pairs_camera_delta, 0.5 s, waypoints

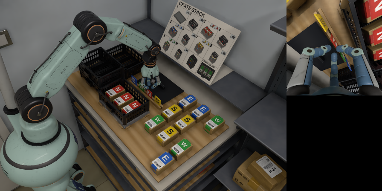R 34 -52 1428, 0 70 72, -93 -26 25, 16, tips 0 -18 146, 13 8 145, -13 7 145. Base. Camera 1091, 0 -70 -71

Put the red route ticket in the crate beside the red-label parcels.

position x=+2 y=+24 z=+21 rotation rx=-0.5 ry=+0.0 rz=+0.0 grip=+7 thumb thumb_x=+0 thumb_y=-1 thumb_z=+1 index index_x=+4 index_y=+3 index_z=+2 middle middle_x=-4 middle_y=+3 middle_z=+2 | base forward=+0 left=+0 turn_left=+0.0
